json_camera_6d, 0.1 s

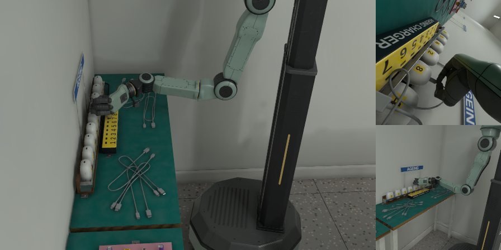R -401 -73 1843, -99 11 1, 5 54 -84, 0, tips 19 49 129, 25 64 132, 8 54 76, -13 51 67. Base. Camera 1114, 4 -83 -56
{"arm": {"position": [-0.401, -0.073, 1.843], "rotation": [0.100, 0.835, 0.541, 0.052, 0.539, -0.841], "gripper": 0.000, "thumb": [0.019, 0.049, 0.129], "index": [0.025, 0.064, 0.132], "middle": [0.008, 0.054, 0.076], "ring": [-0.013, 0.051, 0.067]}, "base": [0.000, 0.000, 0.000]}

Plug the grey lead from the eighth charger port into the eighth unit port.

{"arm": {"position": [-0.402, -0.072, 1.843], "rotation": [0.106, 0.832, 0.545, 0.052, 0.543, -0.838], "gripper": 0.000, "thumb": [0.024, 0.058, 0.124], "index": [0.027, 0.055, 0.125], "middle": [0.008, 0.052, 0.080], "ring": [-0.013, 0.050, 0.072]}, "base": [0.000, 0.000, 0.000]}
